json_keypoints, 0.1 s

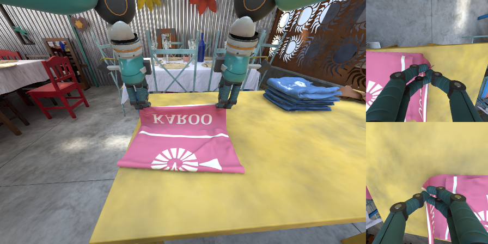R 544 -122 889, 24 1 -97, -97 1 -24, 0, tips 0 -4 146, 12 7 146, -12 5 147. L 548 122 883, 23 0 -97, 97 -2 23, 0, tips 0 5 145, 12 -6 147, -12 4 143. Base. Head 0 35. Camera 196 0 1059, 82 0 -57, 0 -100 0
{"right": {"points": [515.3, -123.2, 1005.2, 553.8, -121.6, 891.1, 534.4, -121.4, 886.3], "thumb": [0.0, -4.0, 145.7], "index": [11.5, 7.3, 146.0], "middle": [-11.5, 5.0, 146.7]}, "left": {"points": [520.2, 121.9, 999.6, 557.5, 122.1, 885.1, 538.1, 122.4, 880.5], "thumb": [0.0, 5.2, 144.6], "index": [11.5, -6.0, 147.1], "middle": [-11.5, 4.4, 142.9]}, "base": [0.0, 0.0, 0.000], "head": [0.000, 0.611]}

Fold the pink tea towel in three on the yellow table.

{"right": {"points": [490.8, -123.2, 1007.3, 536.3, -121.6, 895.9, 517.2, -121.4, 889.9], "thumb": [0.0, 22.0, 129.6], "index": [11.5, -11.4, 136.5], "middle": [-11.5, -14.8, 135.7]}, "left": {"points": [495.8, 122.8, 1000.8, 540.0, 122.1, 888.8, 520.8, 122.3, 883.1], "thumb": [0.0, -17.4, 130.7], "index": [11.5, 14.8, 136.1], "middle": [-11.5, 14.4, 136.9]}, "base": [0.2, 0.1, 0.000]}
